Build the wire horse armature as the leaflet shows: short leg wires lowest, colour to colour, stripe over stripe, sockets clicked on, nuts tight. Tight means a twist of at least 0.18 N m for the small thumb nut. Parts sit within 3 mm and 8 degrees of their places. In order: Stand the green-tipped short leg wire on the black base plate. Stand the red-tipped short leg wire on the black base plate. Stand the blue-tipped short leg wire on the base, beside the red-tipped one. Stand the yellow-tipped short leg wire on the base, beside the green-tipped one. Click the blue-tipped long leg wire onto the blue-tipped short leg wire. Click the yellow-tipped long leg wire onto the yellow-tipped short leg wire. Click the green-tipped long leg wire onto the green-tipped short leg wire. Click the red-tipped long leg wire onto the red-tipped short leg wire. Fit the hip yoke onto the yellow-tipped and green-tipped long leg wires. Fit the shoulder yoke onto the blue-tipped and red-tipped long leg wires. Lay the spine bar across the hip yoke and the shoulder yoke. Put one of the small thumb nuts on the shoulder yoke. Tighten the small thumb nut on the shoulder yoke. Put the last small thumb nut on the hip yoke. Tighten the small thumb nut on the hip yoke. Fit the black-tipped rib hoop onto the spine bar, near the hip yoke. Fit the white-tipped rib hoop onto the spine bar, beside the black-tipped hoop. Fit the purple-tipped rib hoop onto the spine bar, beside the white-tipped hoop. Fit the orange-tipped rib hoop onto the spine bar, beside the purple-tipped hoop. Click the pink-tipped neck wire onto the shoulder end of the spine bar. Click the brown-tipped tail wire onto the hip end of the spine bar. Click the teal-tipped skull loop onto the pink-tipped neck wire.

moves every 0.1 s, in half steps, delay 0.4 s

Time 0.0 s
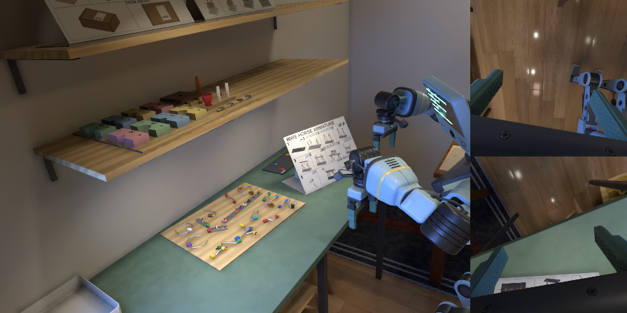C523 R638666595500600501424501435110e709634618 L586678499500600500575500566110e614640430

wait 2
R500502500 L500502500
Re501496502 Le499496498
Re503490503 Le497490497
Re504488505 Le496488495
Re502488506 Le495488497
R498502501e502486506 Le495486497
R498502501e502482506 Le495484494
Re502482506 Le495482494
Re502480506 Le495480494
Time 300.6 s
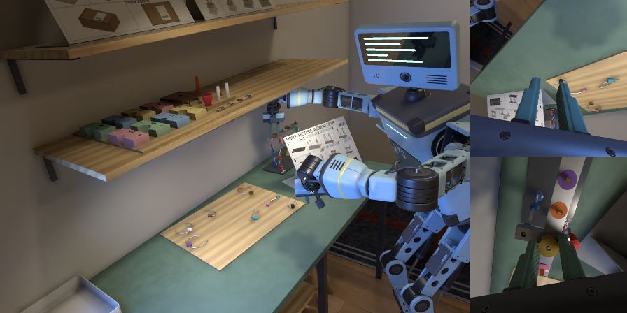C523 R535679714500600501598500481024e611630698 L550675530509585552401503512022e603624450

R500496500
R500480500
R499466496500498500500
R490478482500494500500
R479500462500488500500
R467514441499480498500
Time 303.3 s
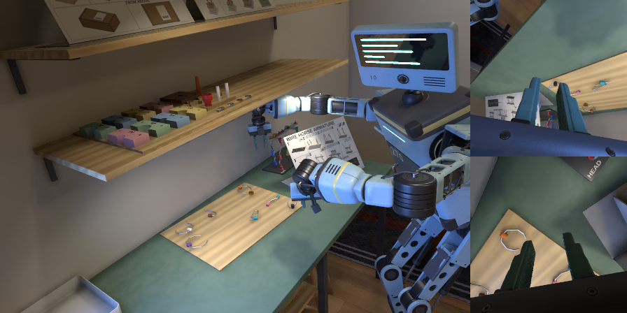C523 R512681676500600500599500515036e591631679 L544675522508585552401503512022e598624443

B529533501
B527530501
B523526501
B518521501
B513514500
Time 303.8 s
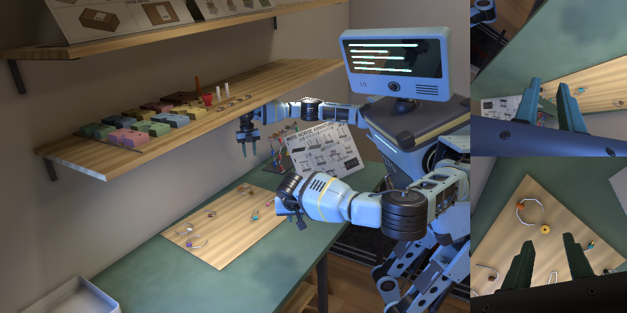C523 R497681656500600501599500515036e576631659 L530675502508585552401503511022e584624424

B507508500
hold
hold
hold
hold
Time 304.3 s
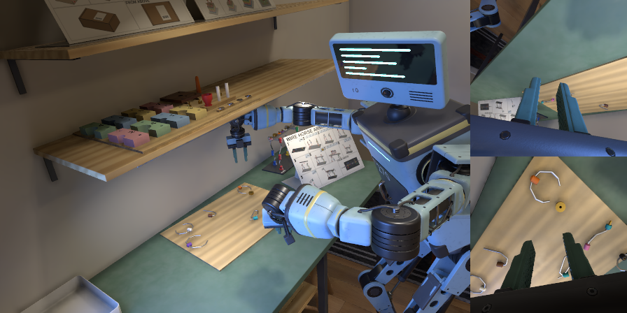C523 R487681643500600501599500515036e565631646 L520675489508585553401503511022e573624410

hold
hold
hold
hold
R506518501500500500509
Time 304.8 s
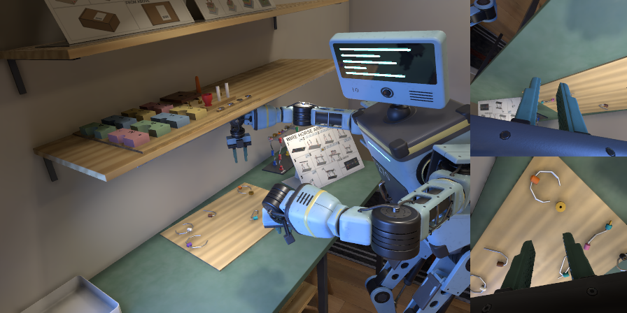C523 R487681643500600501599500515036e564631645 L520675490508585552401503511022e573624410

R510540502500498500500
R517562504
R519576505500498500500
R522582505500498500500
R521580503
R518570503500498500500
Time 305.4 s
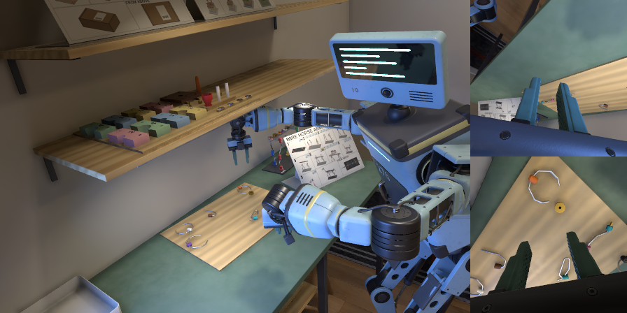C523 R488685643500600501599500516045e566632646 L520675489508585552401503511022e573624410

R514558501
R510542502500498500500
R508528504
R504514502
hold
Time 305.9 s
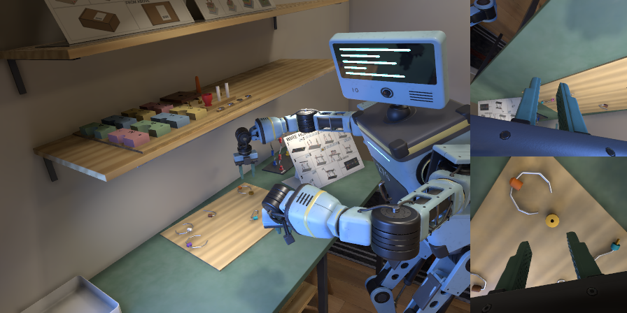C523 R493706644500600501598500518045e570641650 L520675489508585552401503511022e573624410

hold
hold
R499520498500504500500
R497542500498508501500
R497558500498508501500
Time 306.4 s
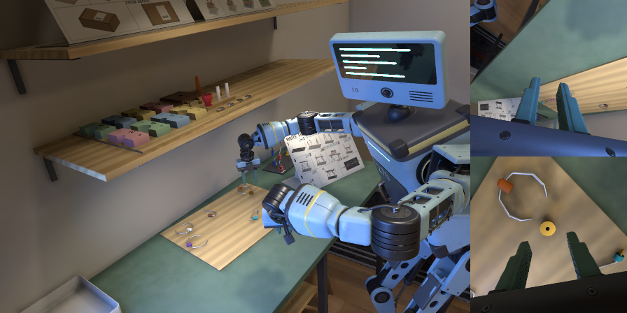C523 R495712645500600501598500519045e571643651 L520675489508585552401503511022e573624410

R497558500
R500546500500502500500
R500532500
R500516500
hold
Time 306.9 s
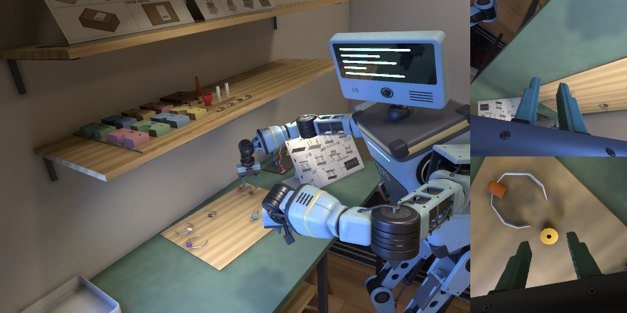C523 R495722644500600500599500514045e570647649 L520675489508585552401503511022e573624410

hold
R500500500500500500460
R500500500500500500460
R500500500500500500463
hold
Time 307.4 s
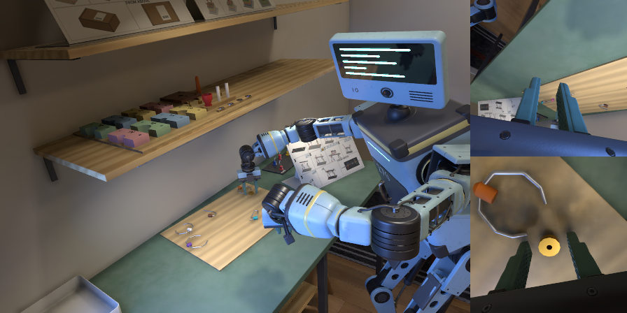C523 R495727644500600500599500514045e569650647 L520675489508585552401503511022e573624410

hold
hold
R502476499
R501452494
R494436471501498502500
R490436441501496502500
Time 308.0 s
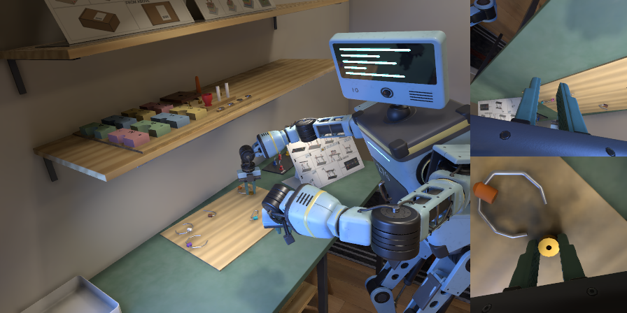C523 R495727644500600500599501514024e569650647 L520675489508585552401503511022e573624410

R486442421503494500500
R484452412503494500500e476478481
R483458407501494502500e472480476
R483456407503492503500
R485458409503492503500
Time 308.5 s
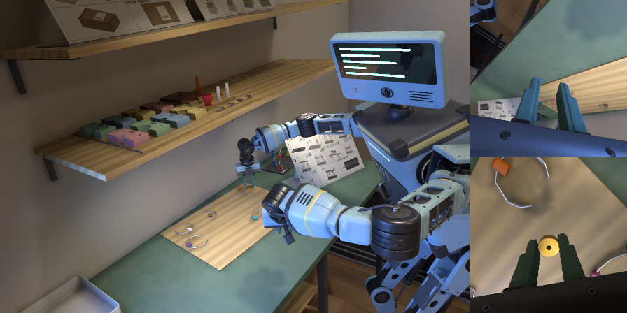C523 R494715638498600501599502515024e570645649 L520675490508585552401503511022e573624410

R485456409503494503500
R486458408501494502500
R483458407501492502500
R483458407504492502500
R483456407504494502500
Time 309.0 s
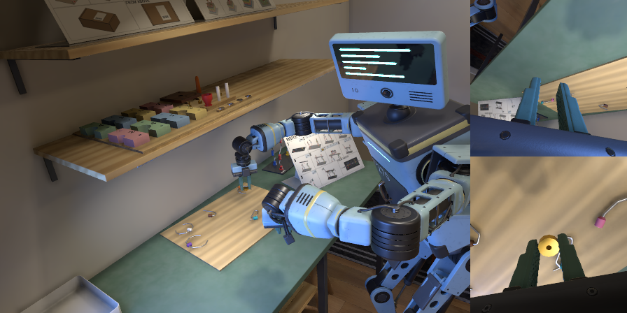C523 R489702611496600503598503522024e563640642 L520675489508585552401503511022e573624410

R485458409503494503500
R484458412503494503500
R486464423501494502500
R488470435501494502500
R493480454501496502500
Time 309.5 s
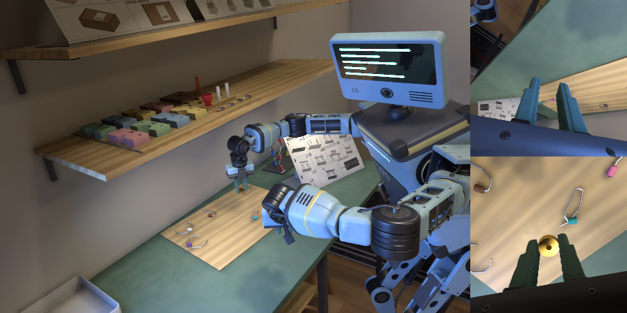C523 R486692589494600505596504527024e554636629 L520675489508585552401503511022e573624410

R495484468
R496492485
hold
R501500502
R501500502
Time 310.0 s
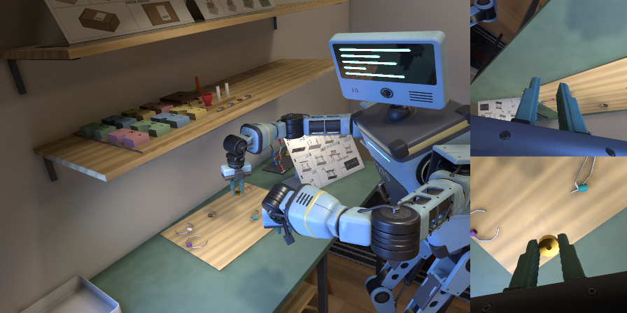C523 R482683569492599507594505532024e548632615 L520675489508585552401503511022e573624410

hold
B498497500
B493493500
B488487500
B484482500
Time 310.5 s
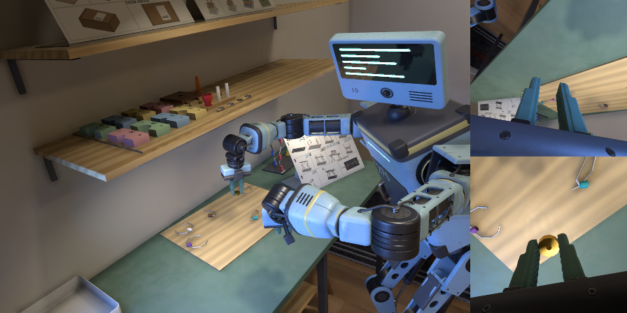C523 R482682568492599507594506532024e547632613 L520675489508585552401503511022e573624410

B480478500
B476474500
B473470500
B471467500
B469465500
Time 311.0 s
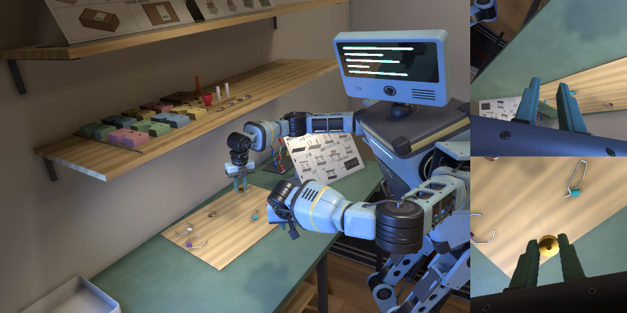C523 R486682573492599507594505532024e551632618 L524675494508585552401503511022e577624415

B467464500
B467463500
B467463500
B467463500
B468465500
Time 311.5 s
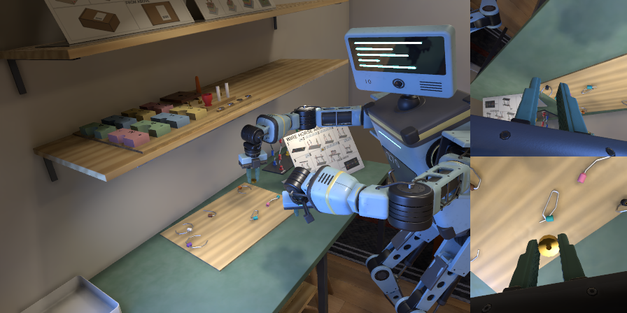C523 R501682593492599507594506532024e565632635 L539675514508585552401503511022e591624432

B471468500
B474471500
B477474500
B480478500
B484482500
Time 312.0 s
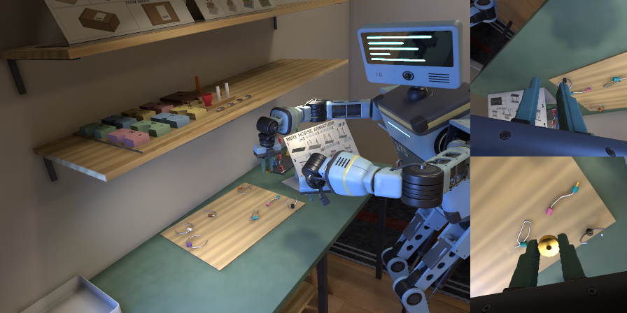C523 R518682613492599507594506532024e581632656 L556675535508585552401503511022e607624453

B488487500
B493493500
hold
hold
hold
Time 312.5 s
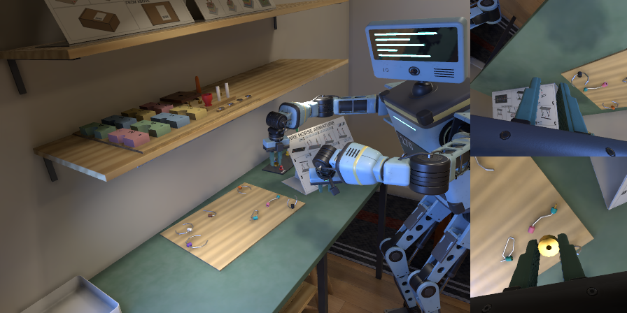C523 R528682626492599507594506532024e592632670 L566675548508585552401503511022e618624467

hold
hold
R495500525507500496500
R487502550514500491500
R480500576514500489500
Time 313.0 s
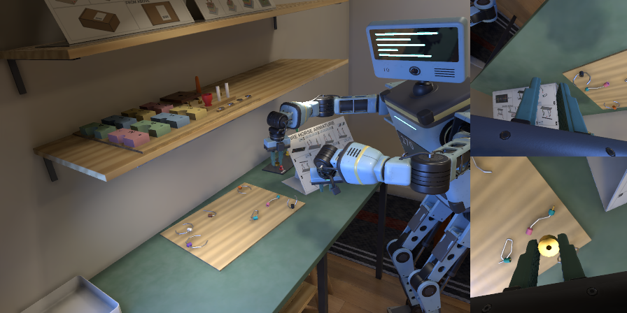C523 R529682627492599507594505532024e594632672 L567675548508585552401503511022e620624468

R479496595514500489500
R484488604508498491500
R489484603502498493500
R490482601499498496500
R495482600496496495500
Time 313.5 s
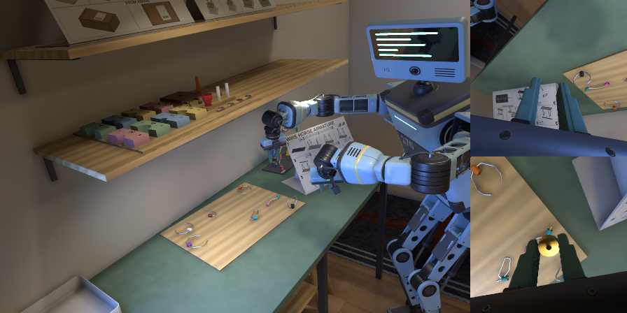C523 R526682639498599515594497533024e593631670 L567675548508585552401503511022e620624469

R507482600495494497500
R520486597495492497500
R536492594495490497500
R548496590493488498500
R559498584493486498500
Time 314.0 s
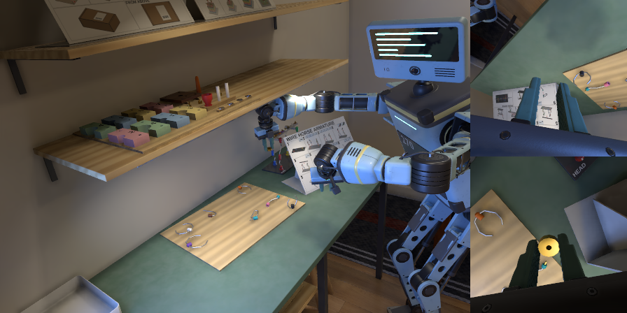C523 R523678667504599516593491535024e595628677 L567675548508585552401503511022e620624469

R565500579494486499500
R571502574494488499500
R574502571493486498500
R573502572493486498500
R569502575493486498500
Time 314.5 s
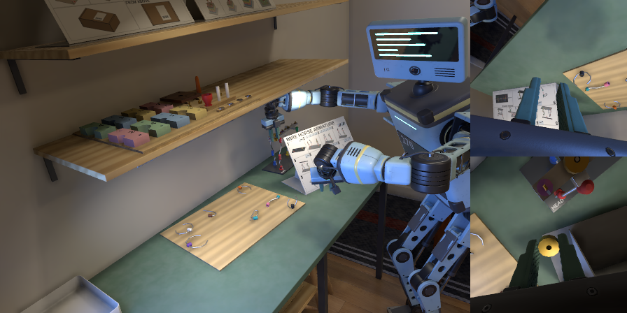C523 R535676691504599511588491546024e606628698 L567675549508585552401503511022e620624469

R566502577493484501500
R560498583493482501500
R551496587494482499500
R539492592496482501500
R523488597497480503500
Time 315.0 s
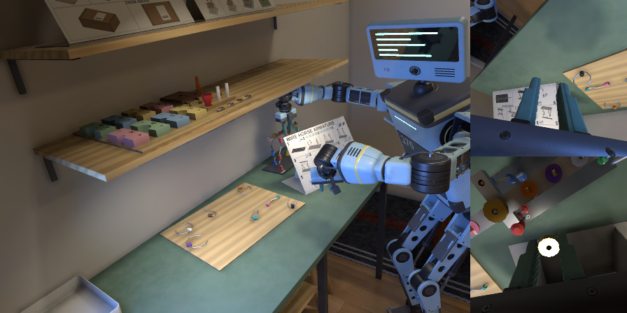C523 R554677711504600506582494557024e626630718 L567675549508585552401503511022e620624469

R512484599497478503500
R502486587500480503500
R499488571500484503500
R498496548501490502500
R500502528501494502500
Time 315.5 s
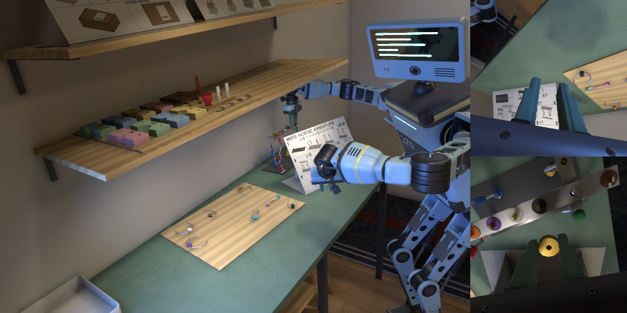C523 R564675736502600501570498571024e639630725 L567675548508585552401503511022e620624469

R500504513
hold
hold
hold
hold
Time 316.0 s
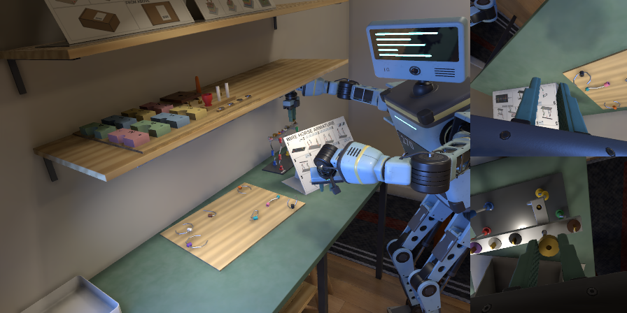C523 R564673750501600501562499579024e636629724 L567675548508585552401503511022e620624469

R499500498
R496500498
hold
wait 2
Re503492500
R499502498
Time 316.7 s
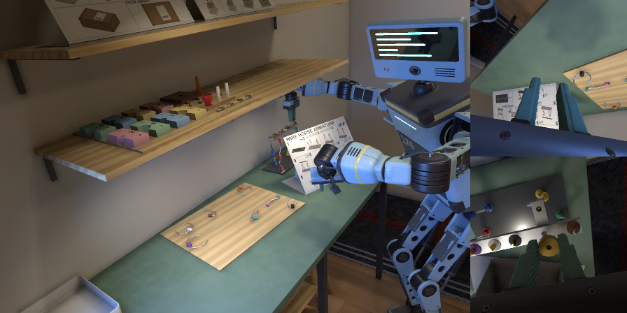C523 R564673750501600501562499579024e636629723 L567675549508585552401503511022e620624469

R496504498498500501500
R494506499
R494506499
R496508498
R499510498
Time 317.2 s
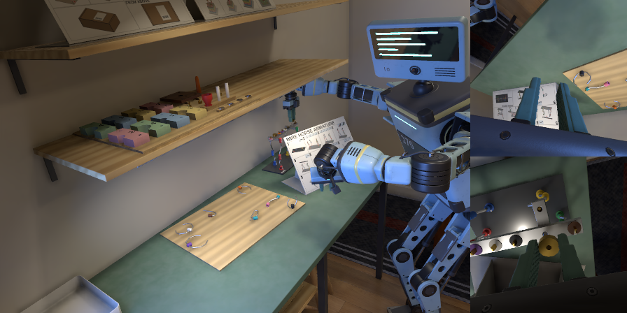C523 R564674750500600501562499579024e636628723 L567675548508585552401503511022e620623469

R500510500
R501512502
R500512500
R500512500
R500510500
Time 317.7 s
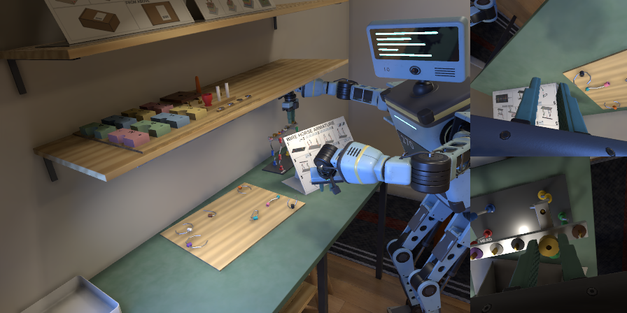C523 R563676750500600500562500579024e635629723 L567675548508585552401503511022e620624469

R500500500
hold
hold
hold
hold
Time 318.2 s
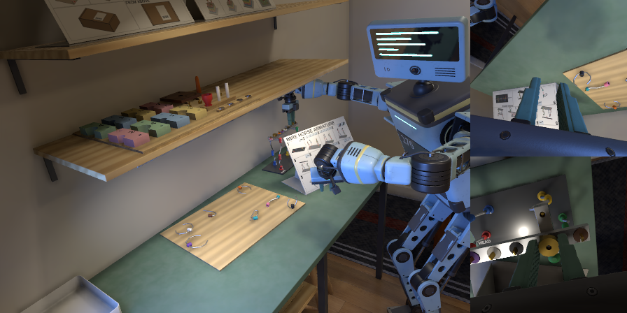C523 R562678750500600500562500579024e635630723 L567675548508585552401503511022e620624469

hold
R502500499498546501500
R502500499500590500500
R500500500499608498500
R500500500499610498500
R502500499500610500500
R503500500500610500500
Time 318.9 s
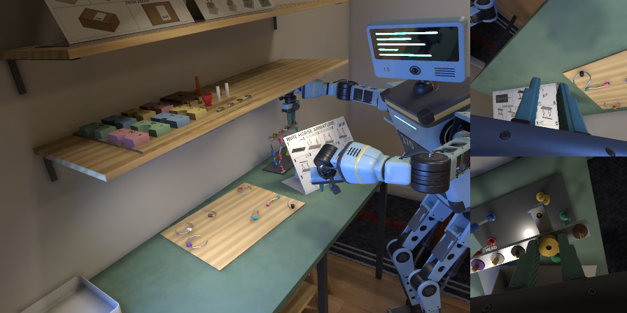C523 R563678750500600500578500563024e635630723 L567675549508585552401503511022e620624469

R503498500497610500500
R502500499499608498500
R502498499499610498500
R502498499499610498500e500492500
R502498499499610498500
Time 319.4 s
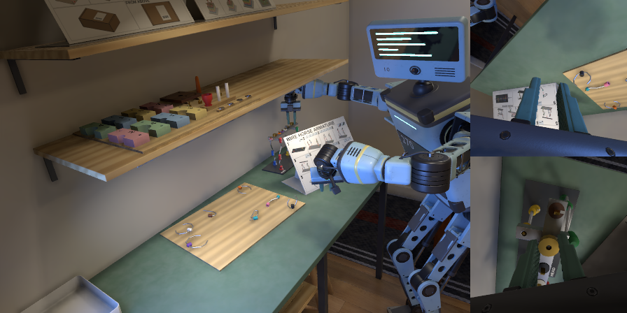C523 R563678750500600500595500467024e636630723 L567675548508585552401503511022e620624469

R502498499499602498500
R502498499499564498500
hold
R500498500500504500500
hold
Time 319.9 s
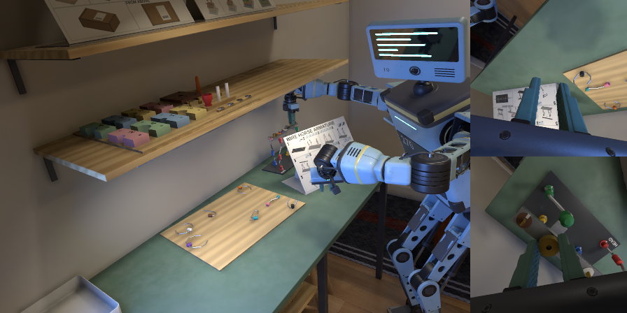C523 R563678750500600500522500403024e636630723 L567675548508585552401503511022e620624469

hold
R500500500500454500511
R500500500500408500500
R499500498500390500500
R499502498500390500500
R500502500501390502500
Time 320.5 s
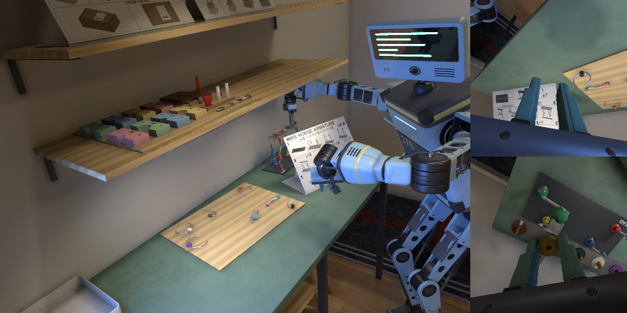C523 R563678750500600500503500400024e636630723 L567675549508585552401503511022e620624469

R500502500501388502500
R500500500500388500500
R500500500500388500500
R500500500500388500500
R500500500500388500500
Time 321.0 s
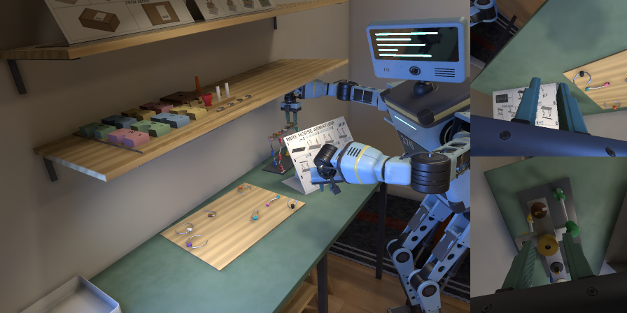C523 R563678750500600500583500444035e636630723 L567675548508585552401503511022e620624469

R499500498498388501500e502492499
R500500500500388503500
R500500503501390502500
R500502500500390500500
R499500498500388500500
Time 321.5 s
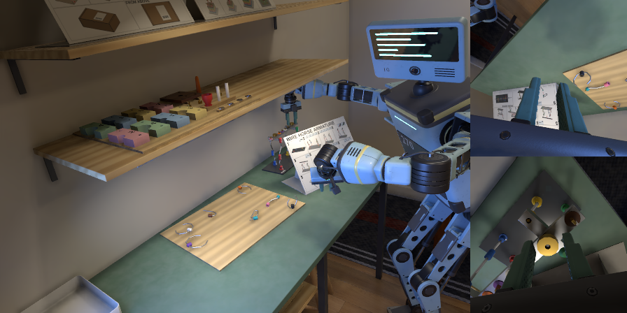C523 R563678750500600500594500533035e635631723 L567675548508585552401503511022e620624469

R500500500501388502500
R500500500501388502500
R501500502500388500500
R500500500500388500500
R500500500500388500500
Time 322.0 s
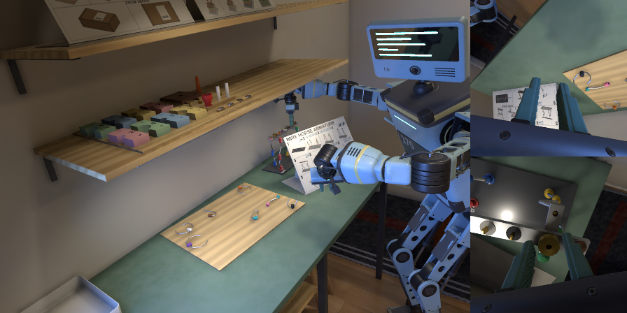C523 R563678750500600500510500600035e635630723 L567675549508585552401503511022e620624469

R500500500500388500500
R500500500500390500500
R500500500500390503500e503492503
R500500500498396501500
R500498500500434500500
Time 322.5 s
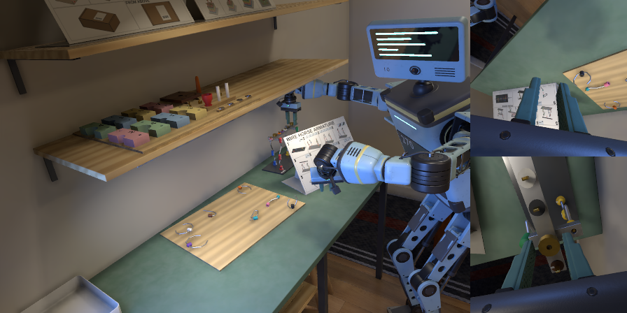C523 R563678750500600500419500559035e635630723 L567675549508585552401503511022e620624469

R500500500
hold
R500500500500500500500
R500500500
hold
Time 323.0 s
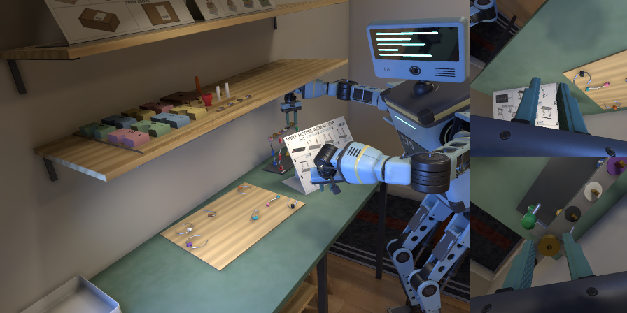C523 R563678750500600500404500474035e635629723 L567675548508585552401503511022e620624469

hold
hold
hold
R501500502
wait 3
R500500500500546500465
R500502500500592500500
R501502502500610500500
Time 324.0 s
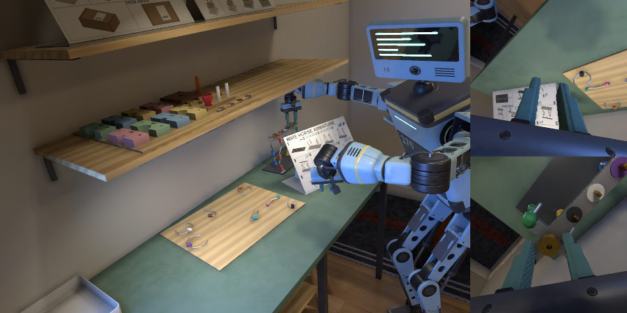C523 R563678750500600500404500472035e635629723 L567675548508585552401503511022e620624469

R501502502499610498500
R501502502499612498500
R501502502499614498500
R501500502499612498500
R501500502499610498500
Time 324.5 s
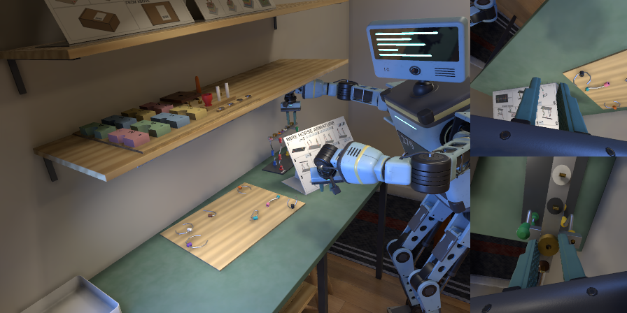C523 R563678750500600500403500525025e636630723 L567675548508585552401503511022e620624469

R501500502499610498500
R501500502499612498500
R501500502499612498500e500494500
R501500502499612498500
R501500502499612498500
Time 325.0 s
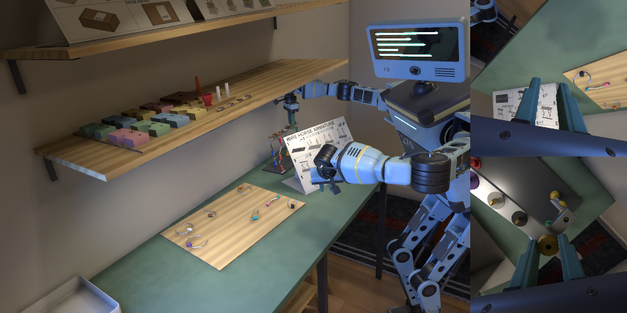C523 R563678750500600500481500598025e636630723 L567675548508585552401503511022e620624469

R501500502499612498500
R501500502500612500500
R501500502502612499500
R501500502499610498500
R501500502499612498500
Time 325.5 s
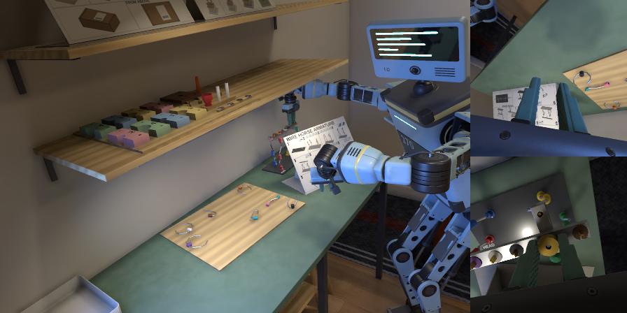C523 R563678750500600500575500566025e636630723 L567675548508585552401503511022e620624469

R501500502499612498500
R503500503500610497500
R503500503500612497500e499494498
R501500502499614498500
R501500502499612498500
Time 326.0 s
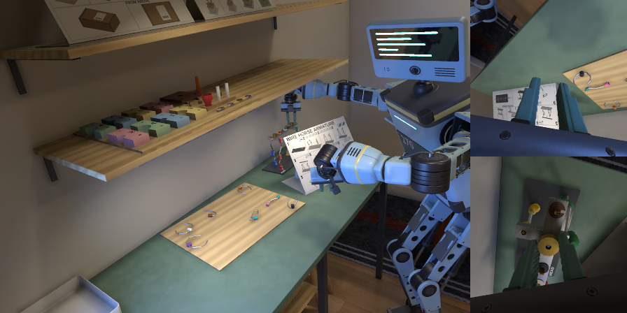C523 R563678750499600500595501469025e636631723 L567675548508585552401503511022e620624469

R504500502499604498500
R504500502499566498500
hold
R501500502
R501500502500500500500
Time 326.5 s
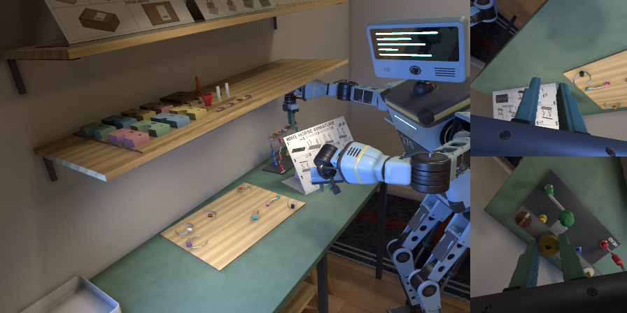C523 R563678750500600500523500403025e636630723 L567675548508585552401503511022e620624469

hold
hold
R501500502500454500510
R501500502500408500500
R501500502500388500500
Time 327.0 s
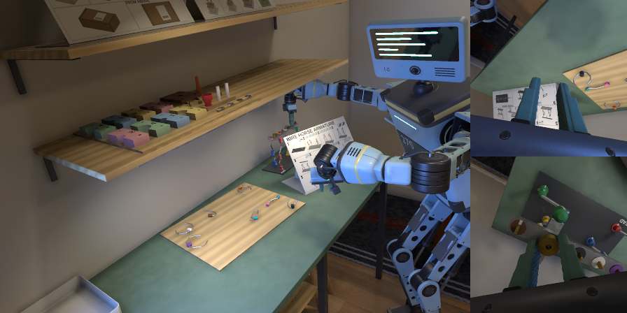C523 R563678750500600500503500400025e636630723 L567675548508585552401503511022e620624469

R500500500500386500500
R499500498501388502500
R499500498501388502500
R500500500500388500500e502494499
R500500500500388500500
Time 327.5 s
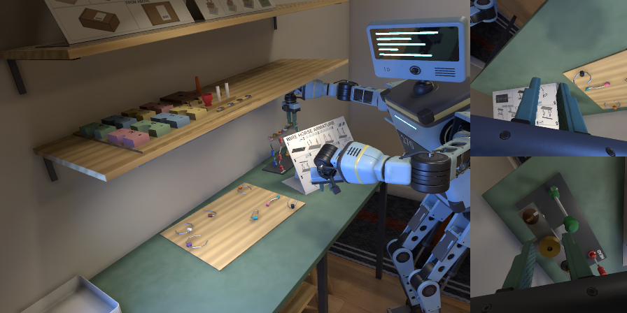C523 R563678750500600500562500421035e636631723 L567675549508585552401503511022e620624469

R500500500501388502500
R500500500501390502500
R500500500500390500500
R500500500500388500500
R500500500500388500500
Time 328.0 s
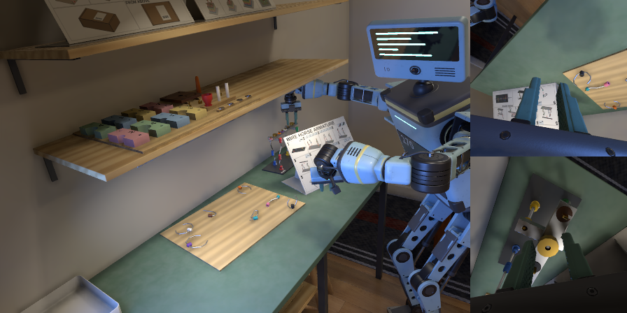C523 R563678750500600500599500513035e635630723 L567675548508585552401503511022e620624469

R500500500501388502500
R500500500500388503500
R500500500500388500500
R500500500500390500500e502492499
R500500500500388500500
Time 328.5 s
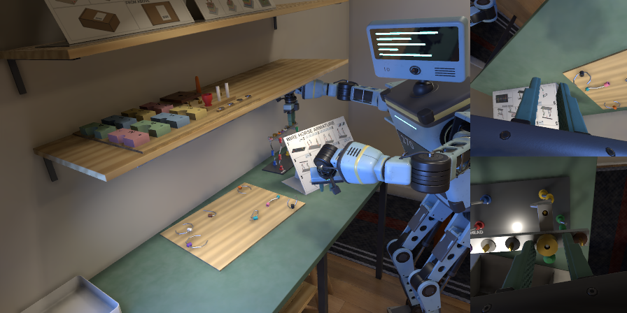C523 R563679750500600500540500592035e635630723 L567675548508585552401503511022e620624469

R501498502500388500500
R500500500500388500500
R500500500500390503500
R500500500500390503500
R500500500500388500500
